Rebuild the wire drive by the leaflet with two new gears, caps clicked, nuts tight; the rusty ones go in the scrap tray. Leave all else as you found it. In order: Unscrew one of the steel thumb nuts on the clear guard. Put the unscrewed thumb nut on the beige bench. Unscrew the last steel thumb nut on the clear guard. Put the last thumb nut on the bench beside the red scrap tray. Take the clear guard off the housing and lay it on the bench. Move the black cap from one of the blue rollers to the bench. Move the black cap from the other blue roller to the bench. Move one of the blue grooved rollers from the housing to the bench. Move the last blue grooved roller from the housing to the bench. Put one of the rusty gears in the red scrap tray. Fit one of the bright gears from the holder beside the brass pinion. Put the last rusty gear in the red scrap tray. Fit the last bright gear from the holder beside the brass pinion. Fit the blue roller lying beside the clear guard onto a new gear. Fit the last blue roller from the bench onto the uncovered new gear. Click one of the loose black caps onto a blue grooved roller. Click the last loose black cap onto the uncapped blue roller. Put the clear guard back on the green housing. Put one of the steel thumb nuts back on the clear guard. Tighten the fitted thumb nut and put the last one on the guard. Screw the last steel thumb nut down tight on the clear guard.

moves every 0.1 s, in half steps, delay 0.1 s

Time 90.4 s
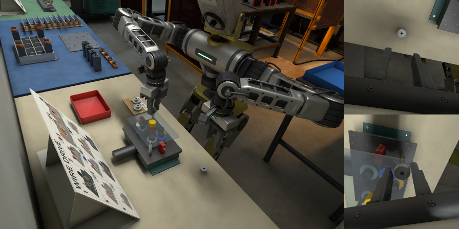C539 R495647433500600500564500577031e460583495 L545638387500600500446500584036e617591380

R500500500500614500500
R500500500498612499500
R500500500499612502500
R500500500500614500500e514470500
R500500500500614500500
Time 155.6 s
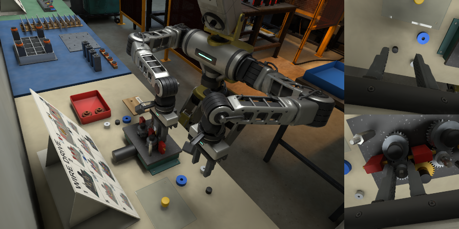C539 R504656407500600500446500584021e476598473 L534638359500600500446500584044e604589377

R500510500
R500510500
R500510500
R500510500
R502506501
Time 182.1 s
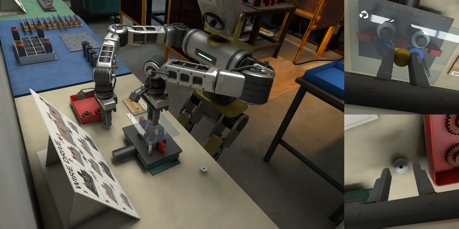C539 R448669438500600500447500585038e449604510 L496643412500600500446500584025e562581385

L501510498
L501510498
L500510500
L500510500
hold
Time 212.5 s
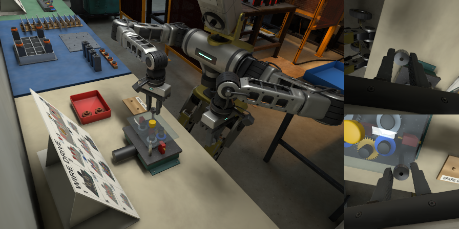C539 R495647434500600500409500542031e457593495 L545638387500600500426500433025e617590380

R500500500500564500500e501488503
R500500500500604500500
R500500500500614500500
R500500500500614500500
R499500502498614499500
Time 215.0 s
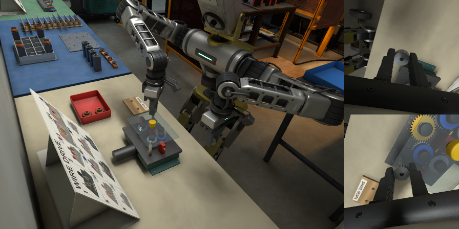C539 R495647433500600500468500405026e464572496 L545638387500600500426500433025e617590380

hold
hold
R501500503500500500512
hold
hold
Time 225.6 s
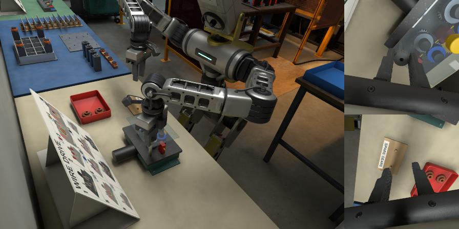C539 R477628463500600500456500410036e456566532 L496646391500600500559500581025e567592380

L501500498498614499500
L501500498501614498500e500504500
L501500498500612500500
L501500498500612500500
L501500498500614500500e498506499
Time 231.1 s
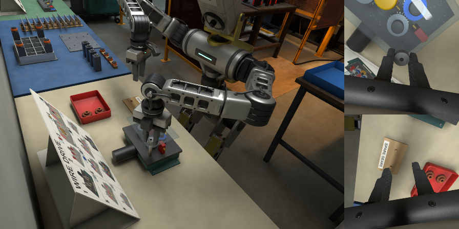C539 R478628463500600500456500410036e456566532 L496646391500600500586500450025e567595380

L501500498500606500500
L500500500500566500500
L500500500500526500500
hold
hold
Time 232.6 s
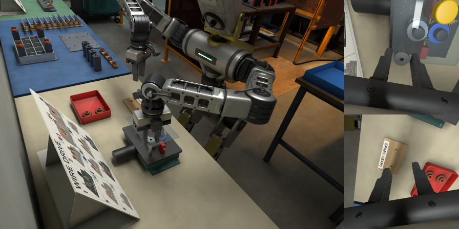C539 R478628463500600500456500410036e456566532 L496646391500600500585500552032e567593380

L500500500500386500500
L500500500500386500500e499492502
L500500500500388500500
L500500500500388500500e501486503
L500500500500386500500
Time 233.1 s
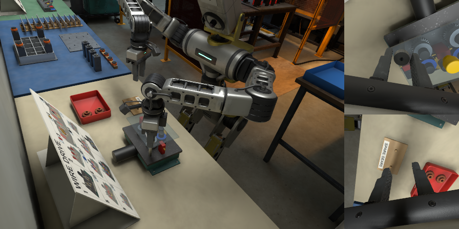C539 R478628463500600500456500410036e456566532 L496646391500600500498500600032e567591380

L500498500498386499500
L500500500500386500500
L500500500499386502500e501486503
L500500500499388502500
L500500500500388500500
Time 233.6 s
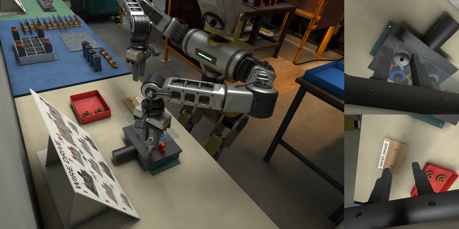C539 R478628463500600500456500410036e456566532 L496646390500600500412500548032e567589381

L500502500500386500500e501490503
L500500500500402500488
L502498501500480500500
L500500500500564500500
L500500500500606500500e501508498
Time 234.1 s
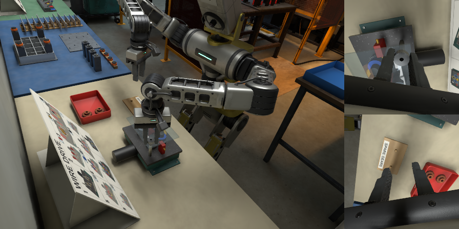C539 R478628463500600500456500410036e456566532 L496646391500600500400500491025e567587381

L500500500500612500494
L502500501500612500500
L502500501501614498500e499510497
L502500501501614498500
L502500501501614498500e498506499
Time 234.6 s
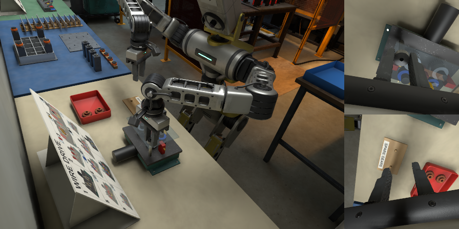C539 R478628463500600500456500410036e456566532 L496646391500600500442500581025e567590381

L502498501500614500500
L502498501500614500500
L502500501501614498500e498508499
L502500501501614498500
L501500498501612498500e500502500
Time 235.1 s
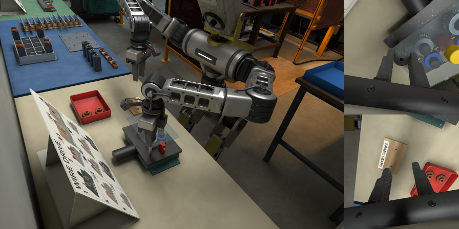C539 R478628463500600500456500410036e456566532 L496647391500600500541500591025e567592380

L501500498500612500500
L501500498500614500500
L500498500500614500500
L500500500500614500500e500502500
L500500500500614500500
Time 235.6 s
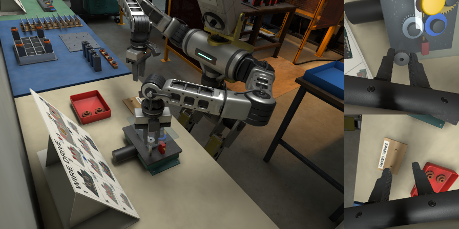C539 R478628463500600500456500410036e456566532 L496647391500600500600500510025e567594380

L501500498500614500500
L501500498500612500500
L500498500500612500500e500500500
L500498500500606500500
L500498500500568500500
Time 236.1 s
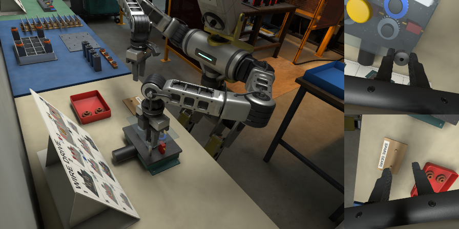C539 R478628463500600500456500410036e456566532 L496647391500600500559500419025e567596379

L500498500500526500500
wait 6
L500496500
hold
hold
L500496500500454500510
L500496500500406500507e499490502
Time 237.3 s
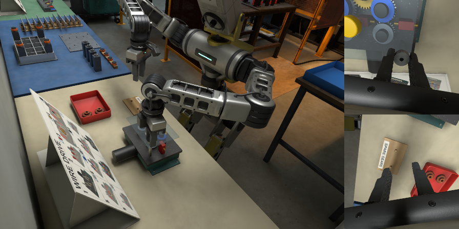C539 R478628463500600500456500410036e456566532 L496647391500600500541500409025e567596379

L502500501500388500500
L500502500500386500500
L501502498500386500500e497496501
L500500500500386500500
L500500500500388500500e499490502
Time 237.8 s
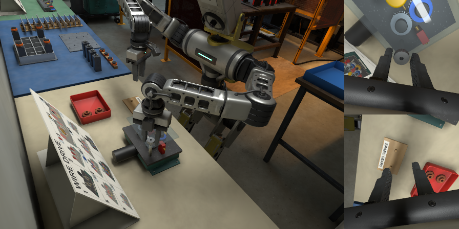C539 R478628463500600500456500410036e456566532 L496646390500600500598500482032e567594380

L500502500500388500500
L500500500500386500500
L502500501500386500500e499492502
L500500500500386500500
L500500500500386500500e498486503
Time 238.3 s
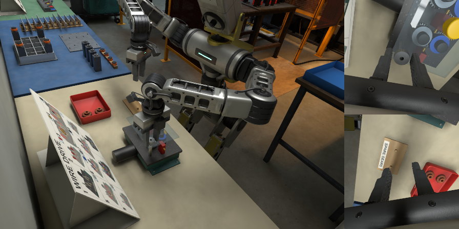C539 R478628463500600500456500410036e456566532 L496646390500600500565500576032e567593380

L500500500500386500500
L500498500500388500500
L500500500500388500500
L500500500500386500500e501490503
L500500500500386500500
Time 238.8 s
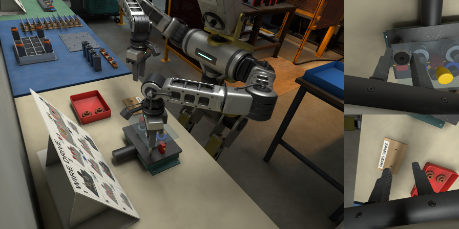C539 R478628463500600500456500410036e456566532 L496646391500600500467500594032e567591380

L500500500499386502500
L500500500500388500500e501488503
L500500500500388500500
L500500500500386500500
L500500500500402500488e501490503
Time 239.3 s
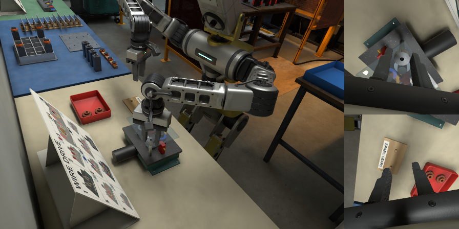C539 R478628463500600499456500410036e456566532 L496646390500600500402500519032e567588381

L500500500500480500500
L500498500500564500500
L500498500500604500500e502508497
L500498500500612500494
L500498500500614500500
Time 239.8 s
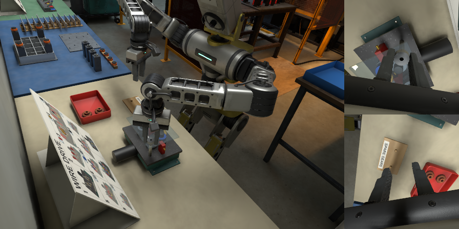C539 R478628463500600500456500410036e456566532 L496646391500600500402500521025e567588381

L500498500500614500500e501508498
L500498500500614500500
L500498500500614500500
L500498500501614498500e501506498
L500498500501614498500
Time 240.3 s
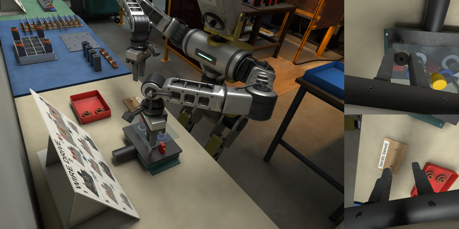C539 R478628463500600500456500410036e456566532 L496646391500600499470501595025e567591380

L500498500501612498500
L500498500502612501500e501506498
L500498500502614501500
L500498500500614500500
L500498500500614500500e500502500
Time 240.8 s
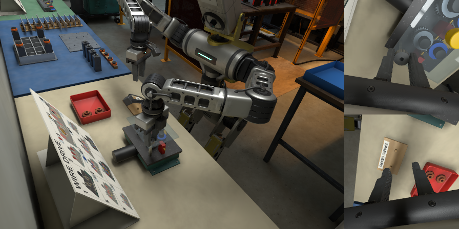C539 R478628463500600500456500410036e456566532 L496646391500600500567500574025e567593380

L500498500500614500500
L500498500500614500500
L500498500500614500500
L500498500500612500500e500500500
L500498500500612500500
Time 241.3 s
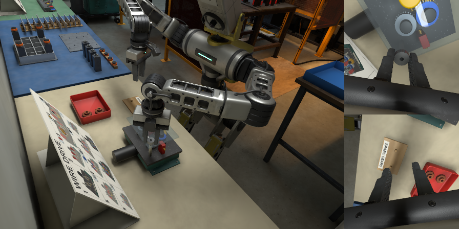C539 R478628463500600500456500410036e456566532 L496647391500600500598500478025e567595380

L500498500500614500500
L500498500500606500500
L500498500500568500500
hold
hold
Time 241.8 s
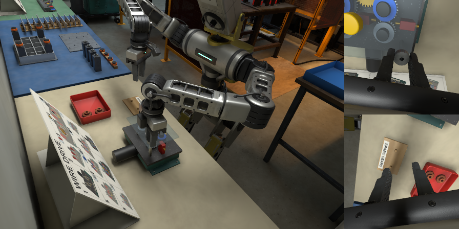C539 R478628463500600500456500410036e456566532 L496647391500600500543500410025e567597379

hold
L500498500500454500510e499490502
L500498500500408500507
L502500501500388500500
L502502501500386500500e502490501
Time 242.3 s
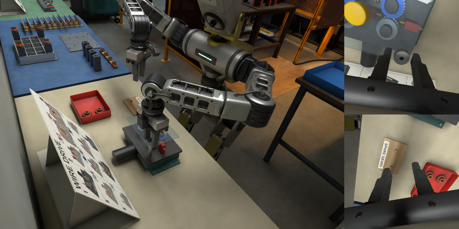C539 R478628463500600500456500410036e456566532 L496646390500600500569500427032e567595380

L500502500500386500500
L500500500500386500500
L500500500500386500500
L500500500500388500500e499490502
L500500500500388500500
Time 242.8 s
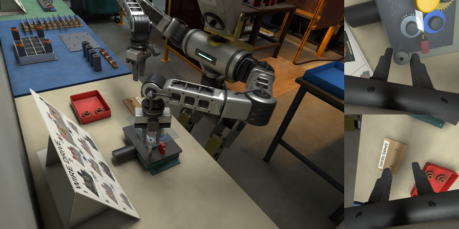C539 R478628463500600500456500410036e456566532 L496646391500600500597500524032e567594380

L500500500500386500500
L500500500500386500500e499492502
L500500500500386500500
L500498500500386500500
L500500500500388500500e501488503
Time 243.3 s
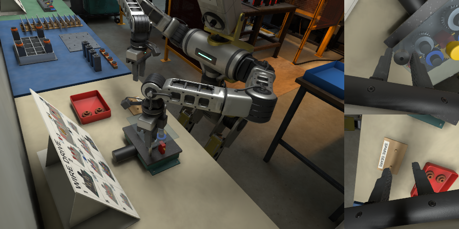C539 R478628463500600500456500410036e456566532 L496646391500600500528500596032e567592380

L500500500500388500500
L500500500500386500500
L500500500500386500500
L500500500500386500500e501488503
L500500500500386500500
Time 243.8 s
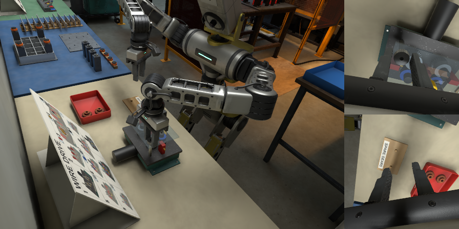C539 R478628463500600500456500410036e456566532 L496646391500600500431500573032e567590380

L500500500500386500500
L501500498500388500500e501488503
L500500500499388502500
L500500500499386502500
L500500500500402500468e498490503
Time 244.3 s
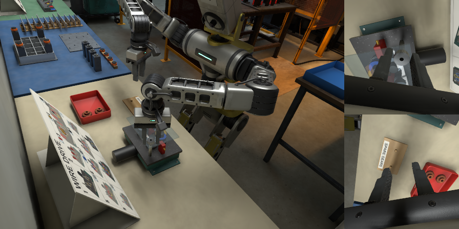C539 R478628463500600500456500410036e456566532 L496646391500600500403500477032e567587381

L500500500500480500500
L500498500500564500500
L500498500500606500500e499508497
L500498500500612500500
L502498501500614500500
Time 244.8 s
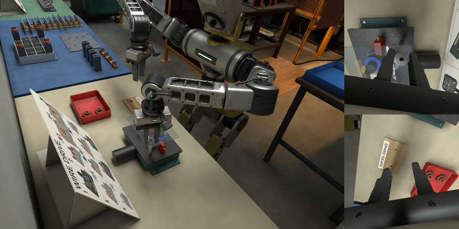C539 R478628463500600500456500410036e456566532 L496647390500600500402500480025e567587381

L502498501500614500500e498506499
L502498501501614498500
L502498501501614498500
L502498501500614500500
L502498501500612500500e501506498
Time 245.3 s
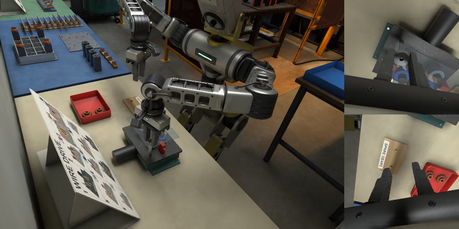C539 R478628463500600500456500410036e456566532 L496647390500600500434500575025e567590380

L502498501501612498500
L502498501501614498500
L503498499500614500500e498504499
L503498499500614500500
L503498499500614500500
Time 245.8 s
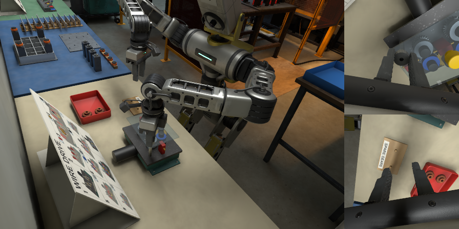C539 R477628463500600500456500410036e456566532 L496647391500600500532500595025e567592380

L503498499500614500500e498506499
L501498498500614500500
L501498498500614500500
L500498500500616500500e497502501
L501500503498616499500
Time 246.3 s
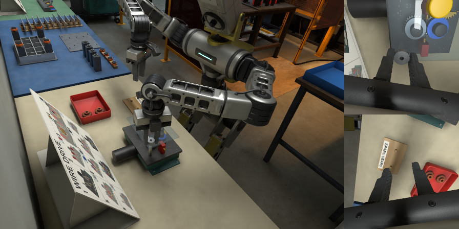C539 R478628463500600500456500410036e456566532 L496647390500600500598500521026e567594380

L501500503498616499500
L502500501501616498500e500502500
L500500500501616498500
L500500500500608500500
L500500500500568500500
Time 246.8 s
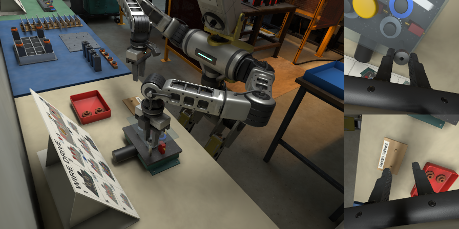C539 R478628463500600500456500410036e456566532 L496646391500600500567500426026e567595380

L500500500500528500500
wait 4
L500502500
hold
hold
L500502500500500500511
hold
